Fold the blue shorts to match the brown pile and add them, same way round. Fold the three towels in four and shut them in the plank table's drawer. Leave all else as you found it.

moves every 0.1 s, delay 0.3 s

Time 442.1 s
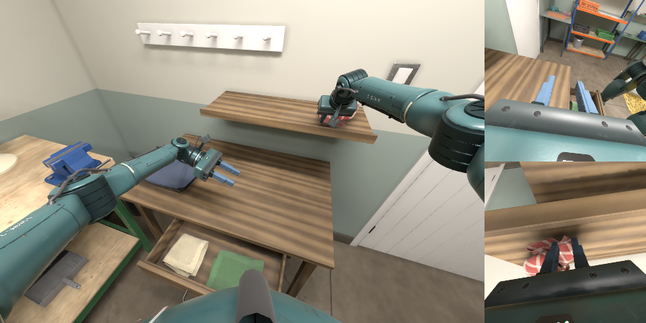C541 R585585409512581558402500521020e585538303 L495613356589535469467500406040e425575304 E503540

R499505500
R499505500499500501510
hold
hold
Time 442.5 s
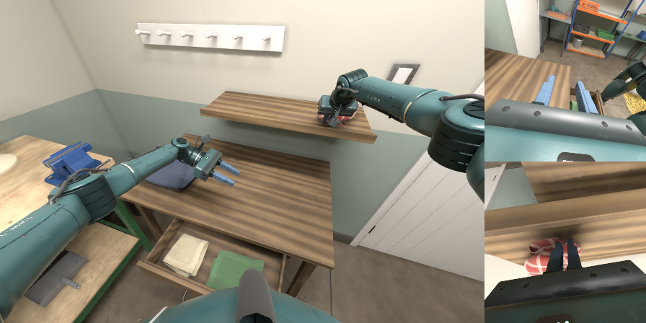C541 R585585409513581558402500521009e584538303 L495613356589535469467500406040e425575304 E503540

R501505500499500500492
hold
hold
R499505500500500500503
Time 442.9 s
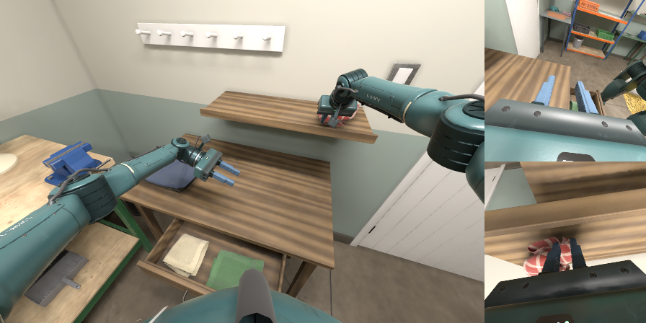C541 R585585409512581558402500521017e584538303 L495613356589535469467500406040e425575304 E503540

R499505500500500500497
hold
hold
hold
